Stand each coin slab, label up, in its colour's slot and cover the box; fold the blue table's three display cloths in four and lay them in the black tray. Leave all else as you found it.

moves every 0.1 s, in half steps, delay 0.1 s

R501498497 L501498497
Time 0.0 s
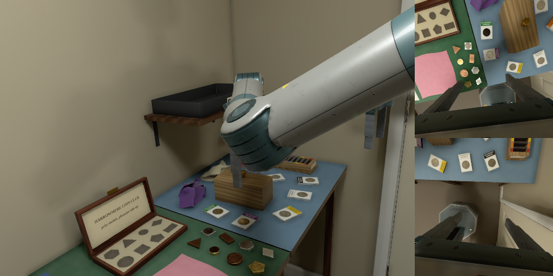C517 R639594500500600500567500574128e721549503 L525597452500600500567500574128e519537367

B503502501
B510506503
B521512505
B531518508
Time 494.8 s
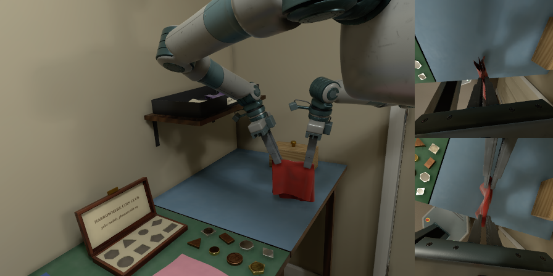C517 R578607490487598515544492590012e668550502 L556606501537592491544491589008e481502453

hold
hold
hold
hold
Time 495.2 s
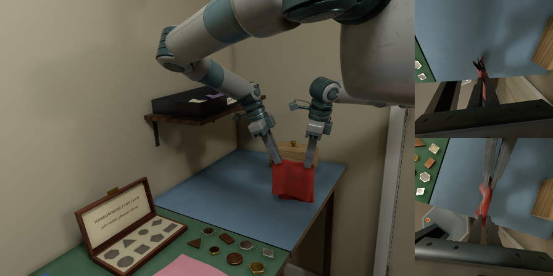C517 R578607490487598515544492590012e668550502 L556606501537592491544491589008e481502453

hold
hold
hold
hold
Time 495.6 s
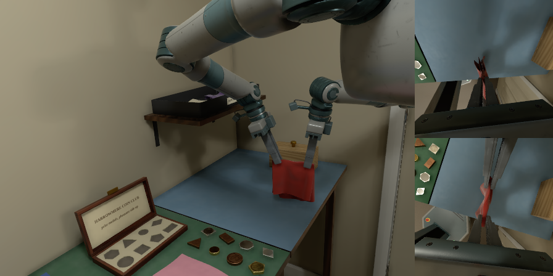C517 R578607490487598515544492590012e668550502 L556606501537592491544491589008e481502453

hold
hold
hold
hold
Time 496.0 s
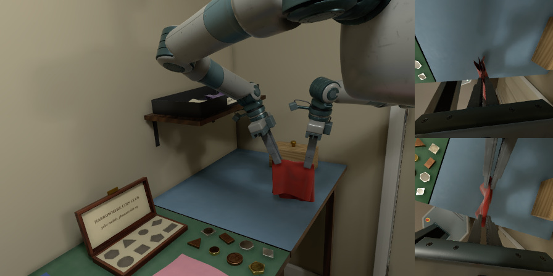C517 R578607490487598515544492590012e668550502 L556606501537592491544491589008e481502453

hold
hold
hold
R498486505504496499500 L495484504504496499500
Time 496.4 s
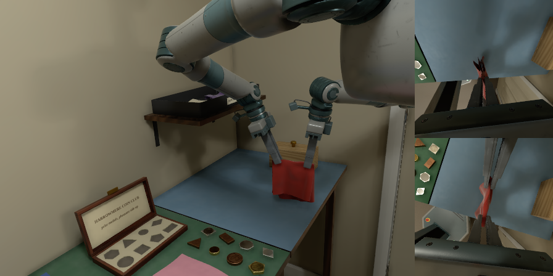C517 R578607490487598515544492590012e668550502 L556606501537592491544491589008e481502453

R494470517507490497500 L489470511507490495500
R489448532511484496500 L482448520510482494500
R482434543515478494500 L475434525515478494500e456454476
R481424550519476493500 L473424530519476493500e456446476
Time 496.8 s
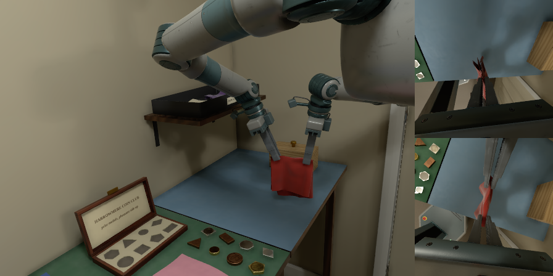C517 R578603493488598518539488591012e666548504 L555602503539592496539488591008e478499451

R480420553519474493500 L473420530519474495500
R480418553519474495500 L474420532519474495500
R480420553519474495500e474440544 L475420529519474495500
R478420554520474497500 L475420529519474495500
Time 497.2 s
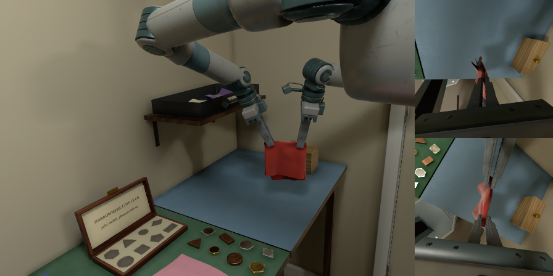C517 R574590503488596526525477594012e661540512 L551589509541590512525476594008e470489447

R478420555520474497500 L475418529520474497500
R479418551520474497500 L475418529518474497500e479436478
R478416549521476498500 L476418526519474499500e481438477
R478414543520478501500 L478416521519476499500e482444477
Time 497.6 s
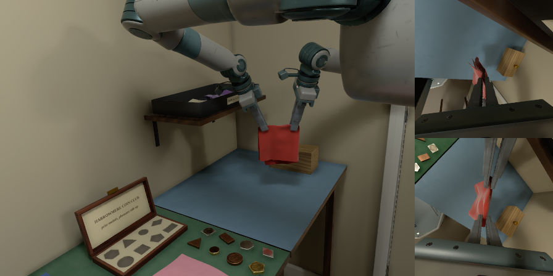C517 R571576512486593535509466594012e658530518 L546576515540587528509465593008e465478442

R478414538520478501500 L479414519519478499500
R479412534518480502500 L478412515517480500500
R478410532517480500500 L480410514517480500500
R476410533518480502500 L479410512518480502500e475492469
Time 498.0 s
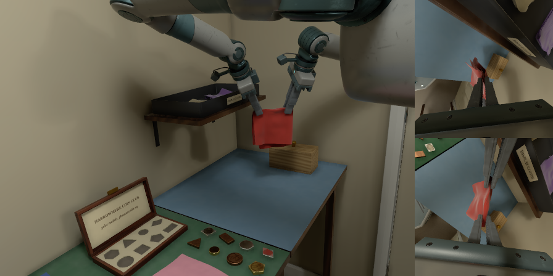C517 R567562520480588543497455589012e656520523 L542562519536583543497455589008e461469437

R475410531518480502500 L479412512518480502500e470518467
R477412530518480502500 L479412512516480502500e471534468
R477410530517480504500 L480412514516480502500e475542473
R477410530517482504500 L480410514517480504500e482546481
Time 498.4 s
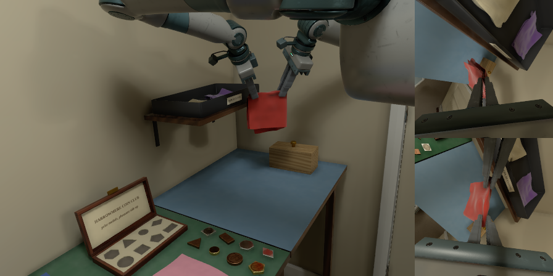C517 R563547525474583549487447583012e655511526 L539546521530578555487447584008e456470432

R475408531517482504500 L480410514517480504500e489546489
R475410529517480504500 L480410514517480504500e493546494
R475410529517480506500 L480412514517480504500e499544503
R475410531517480506500e510472505 L480412514517480506500e505542509
